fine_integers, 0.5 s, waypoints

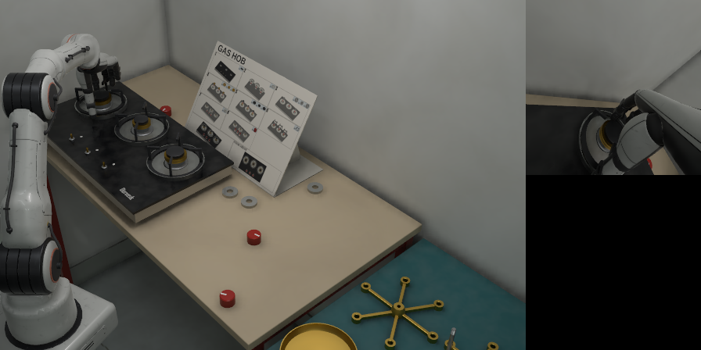R 732 398 100, 11 6 -99, 85 51 12, 129, tips 21 -9 177, 29 119 179, 5 163 175, -18 136 173, -39 136 151. Base. Camera -591 -940 1187, 69 39 -61, 49 -87 0
73170,39826,9975,15118,26757,1559,12861,2140,-907,17714,2946,11892,17855,479,16276,17510,-1798,13620,17286,-3911,13629,15132,0,0,0

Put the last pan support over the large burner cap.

73032,39742,9735,15086,26689,1731,13245,2062,-1015,17634,2946,12162,17849,618,16568,17304,-1798,13919,17286,-3911,13829,15032,-11,-16,0
